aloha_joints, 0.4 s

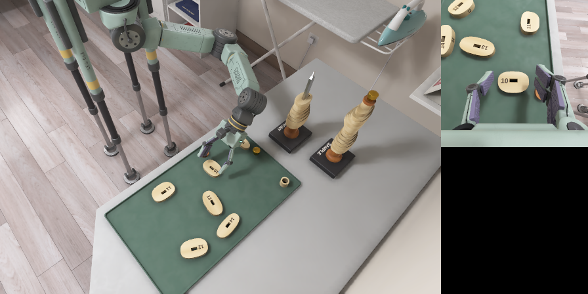R joints -70 71 84 106 74 78 53, 691 -16 58, 0 -64 -77, -100 -5 4, 79. Torso joints 608. Base. Camera 1085 -377 937, -40 40 -83, 67 74 4
[-1.222, 1.232, 1.467, 1.848, 1.291, 1.366, 0.929, 0.66, 0.608, 0.000, 0.000, 0.000]

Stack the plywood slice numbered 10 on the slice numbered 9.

[-1.228, 1.201, 1.507, 1.828, 1.321, 1.349, 0.972, 0.66, 0.608, 0.000, 0.000, 0.000]
